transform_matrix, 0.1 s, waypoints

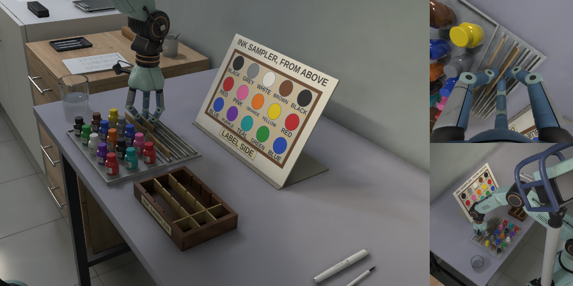R 416 353 780, -7 -5 -100, 87 49 -9, 12, tips 0 -13 147, 12 7 147, -12 7 147. Base. Camera 479 -731 1343, 10 86 -51, 100 -9 4
matrix: -0.493 0.867 -0.074 0.416 0.870 0.491 -0.045 0.353 -0.003 -0.087 -0.996 0.780; gripper: 0.012; thumb: 0.000 -0.013 0.147; index: 0.012 0.007 0.147; middle: -0.012 0.007 0.147
base: 0.000 0.000 0.000

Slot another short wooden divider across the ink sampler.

matrix: -0.493 0.867 -0.074 0.414 0.870 0.491 -0.045 0.352 -0.003 -0.087 -0.996 0.779; gripper: 0.006; thumb: 0.000 -0.011 0.147; index: 0.010 0.006 0.147; middle: -0.009 0.005 0.147
base: -0.001 0.000 0.000
